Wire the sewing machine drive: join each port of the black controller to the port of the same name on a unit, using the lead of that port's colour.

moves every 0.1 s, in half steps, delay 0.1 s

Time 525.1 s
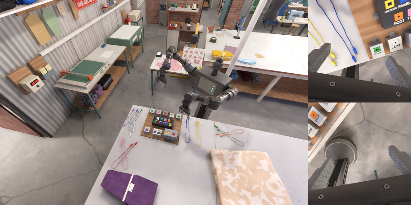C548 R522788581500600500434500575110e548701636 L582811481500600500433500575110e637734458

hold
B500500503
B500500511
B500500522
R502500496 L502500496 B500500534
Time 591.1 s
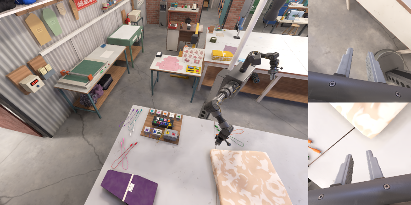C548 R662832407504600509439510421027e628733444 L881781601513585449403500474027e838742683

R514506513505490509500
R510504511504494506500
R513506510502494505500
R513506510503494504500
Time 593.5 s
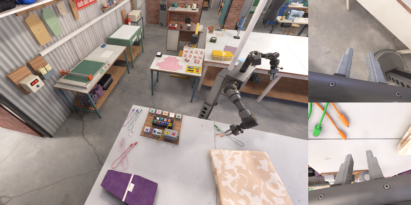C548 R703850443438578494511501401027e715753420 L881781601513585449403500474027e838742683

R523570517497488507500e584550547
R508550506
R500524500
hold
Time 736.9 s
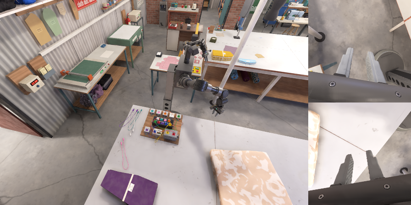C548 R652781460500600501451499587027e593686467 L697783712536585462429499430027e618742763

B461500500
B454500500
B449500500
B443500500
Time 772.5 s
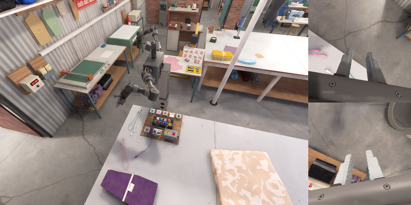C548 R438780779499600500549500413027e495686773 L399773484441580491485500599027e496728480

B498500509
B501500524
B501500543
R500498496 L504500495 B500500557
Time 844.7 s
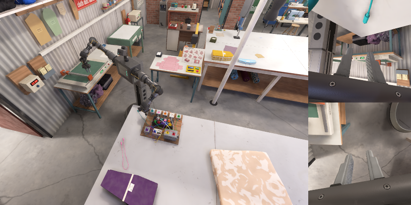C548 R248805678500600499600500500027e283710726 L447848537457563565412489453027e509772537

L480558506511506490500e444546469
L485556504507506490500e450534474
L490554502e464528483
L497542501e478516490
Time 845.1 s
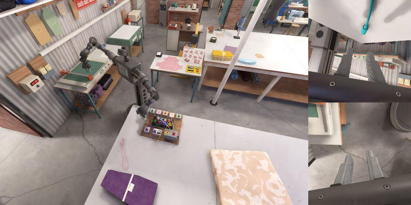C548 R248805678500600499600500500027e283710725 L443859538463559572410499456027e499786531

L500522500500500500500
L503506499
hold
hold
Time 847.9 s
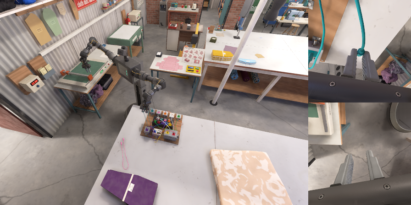C548 R248805678500600499600500500027e282710725 L465830506472595509404472501012e520749549

L633484439452510493500
L637490450452508493500
L641498465451508490500
L641510483451506488500
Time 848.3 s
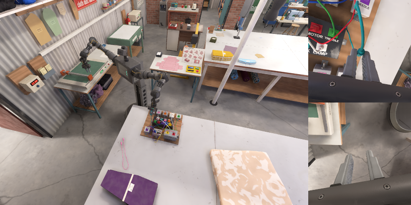C548 R248805678500600499600500500027e282710725 L491827494475595480404479517012e527739563

L629532513450504485500
L610556534452502484500
L573578537466500488500
L539588525481500493500
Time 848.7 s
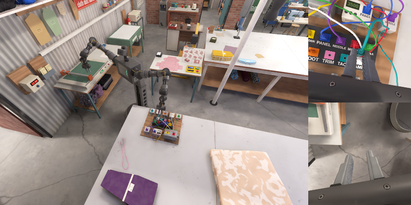C548 R248805678500600499600500500027e282710725 L516832494483585451403495525012e535740582

L514578509492500498500
L502562501
L500534500
hold
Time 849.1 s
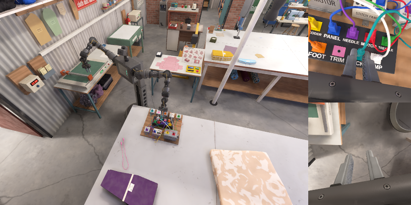C548 R248805678500600499600500500027e282710726 L521847497485581443403500525012e538750585

hold
L499498502
hold
hold
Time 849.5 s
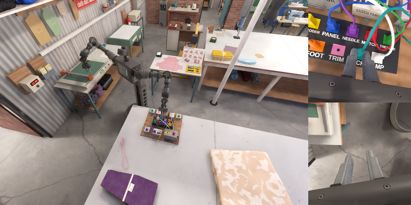C548 R248805678500600499600500500027e282710725 L521848498485581443403500525012e538751584

L500504500
L500506500
L498510499
L499512497
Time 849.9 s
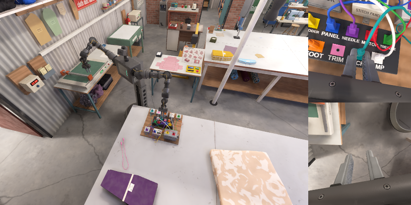C548 R248805678500600499600500500027e282710725 L521849497485581443403500525012e538751584

L499512497
L499512497
L498512499
L500510500
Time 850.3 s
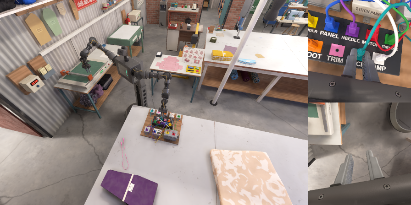C548 R248805678500600499600500500027e282710725 L521851497485581443403500525012e538752583

L500510500
L500510500
L500510500
L500512500
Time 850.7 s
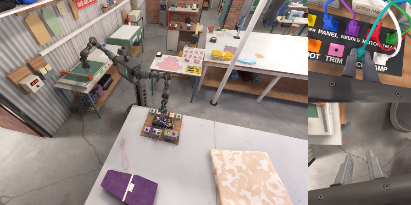C548 R248805678500600499600500500027e282710725 L521853497485581443403500525012e538754582

L500514500
L500518500
L500520500503500499500
L500524500
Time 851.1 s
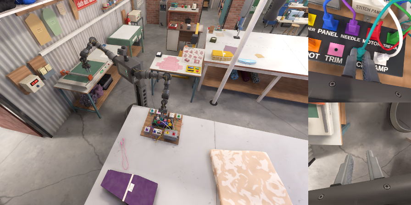C548 R248806678500600499600500500027e282710725 L521854497485580442403500525012e538755582

L500524500
L500524500
hold
hold
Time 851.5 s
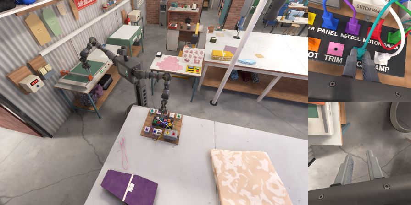C548 R248806679500600499600500500027e282710725 L521855497486579441403501525012e538756582

L501520498
L501514498
L501510498
L501504498
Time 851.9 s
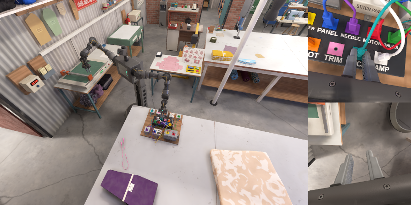C548 R248806678500600499600500500027e282710725 L521855497485580441403501525012e538756582

L501500498
L499498497
hold
hold
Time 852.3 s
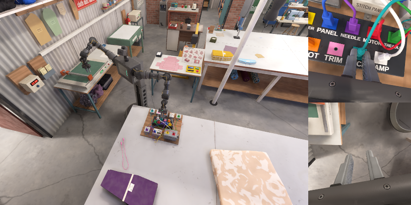C548 R248805678500600499600500500027e282710725 L521855497485581443403500525012e538754581

L500500500500500500515
L499498502e503504508
L500486509
L503468517
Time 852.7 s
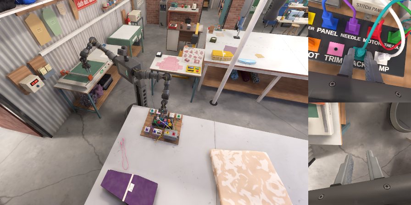C548 R248805678500600499600500500027e282710725 L521855497485581443403500525027e538755581

L508442526
L506418525
L506398520
L502390514
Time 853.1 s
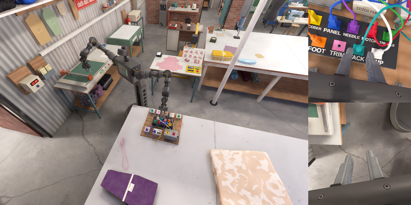C548 R248805678500600499600500500027e282710725 L522845501486581443403500525027e539748589

L500394509
L501408507
L500432504
L501454503
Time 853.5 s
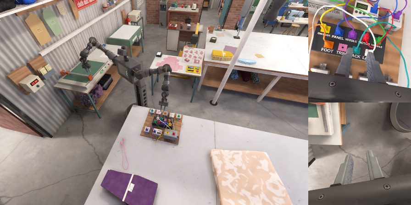C548 R248805678500600499600500500027e282710725 L522824503486581443403500525027e537735596

L502476501
hold
hold
hold
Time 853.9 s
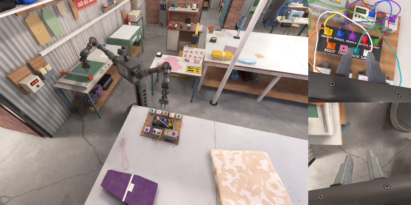C548 R248805678500600499600500500027e282710725 L523818504486581443403500525027e535731598

hold
B500500505
B500500519
R501500498 B500500537
L504500502 B500500549
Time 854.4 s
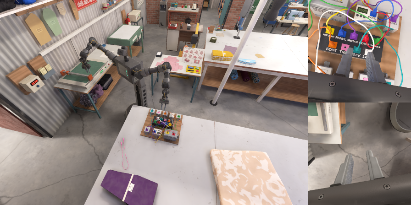C548 R248805675500600499600500502027e281710723 L526818506487581443403500523027e537731601

R502498496 B500500547
B500500534
L498500499 B501500514
R497502505 L495498497 B510500501
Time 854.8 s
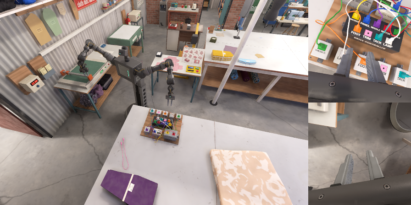C548 R249805652500600499599500515027e275710705 L546818522494581442401500510027e544731618

B526500498
L494500495 B541500499
B550500500
B553500500
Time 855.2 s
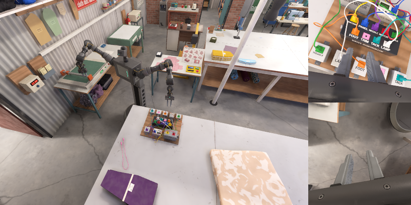C548 R244805647500600498599500515027e269710697 L541817516494581441401500510027e539731610

B548500501
B537500501
B521500501
hold
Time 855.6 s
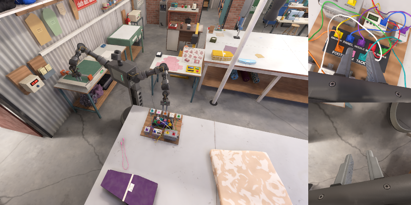C548 R230806627501600500599499515027e258710681 L528818497495581442401501510027e527731594

B501500500
hold
B502500499
B504500500
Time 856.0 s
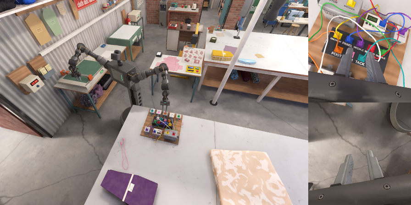C548 R230805627500600499599500515027e256710679 L528818498494581442400500510027e526731592

B506500500
B506500500
B506500500
B507500500
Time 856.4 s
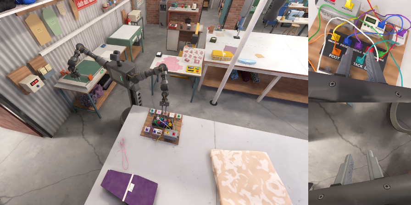C548 R228806625500600499599500515027e255710678 L526818495494581442401500510027e525731591

B508500500
B508500500
B509500500
B510500500
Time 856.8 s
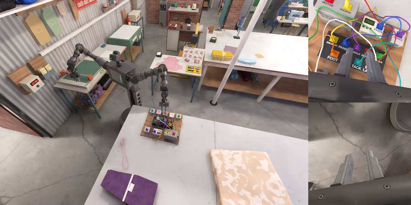C548 R227805623500600499599500515027e253710675 L525818493494581442401500510027e523731588

B510500500
B510500500
B511500500
B511500500
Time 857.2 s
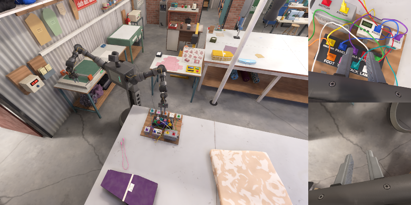C548 R224805619500600499599500515027e251710672 L522818489494581442401500510027e520731585

B511500500
B511500500
B511500500
B511500500
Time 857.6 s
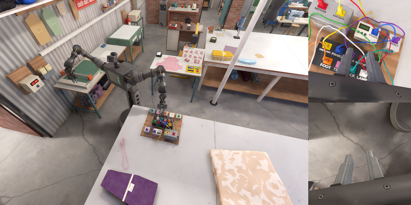C548 R221805615500600499599500515027e248710668 L519818485494581442401500510027e518731581

B510500500
B510500500
B510500500
B510500501
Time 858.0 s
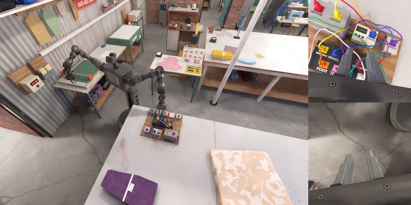C548 R219805612500600499599500515027e246710664 L517818482494581442401500510027e515731577

B509500501
B508500500
B508500500
B507500500
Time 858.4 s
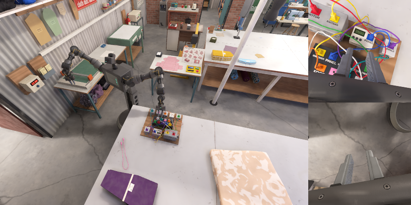C548 R217805608500600499599500515027e243710661 L515818479494581442400500510027e513731574

B506500500
B505500500
B505500500
B504500500
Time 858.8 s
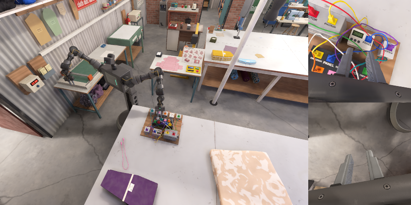C548 R215805606500600499599500515027e242710659 L513818477494581442400500510027e511731572

hold
B501500500
hold
hold
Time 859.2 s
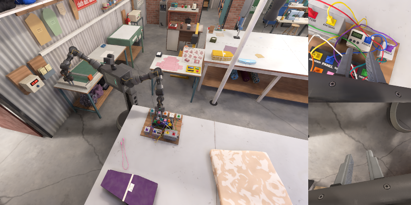C548 R214805605500600499599500515027e241710658 L512818476494581442400500510027e511731571

hold
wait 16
B500500499
B500500495
B500500491
